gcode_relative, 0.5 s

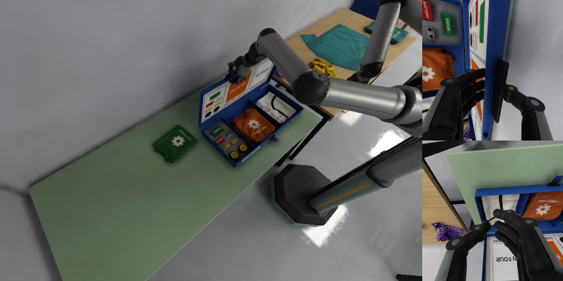R 377 -12 241, 42 0 -91, -2 100 0, 5, tips 0 -12 145, 23 10 146, 0 10 146, -23 10 147. L 739 369 373, 50 2 -87, 87 2 50, 17, tips 0 17 143, 23 -18 146, 0 -18 146, -23 -18 146. Base. Camera 194 1000 1053, 38 -35 -85, -64 -77 3

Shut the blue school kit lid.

T1 G91 G1 X0.0 Y0.0 Z0.0 A0.0 B0.0 C0.0 S5.2
T2 G91 G1 X-20.0 Y-0.4 Z-2.7 A0.0 B-0.6 C0.1 S24.7
T2 M100 (thumb) 0.0 4.5 1.5
T2 M100 (index) 0.0 -1.7 1.0
T2 M100 (middle) 0.0 -1.2 0.5
T2 M100 (ring) 0.0 -1.9 1.0
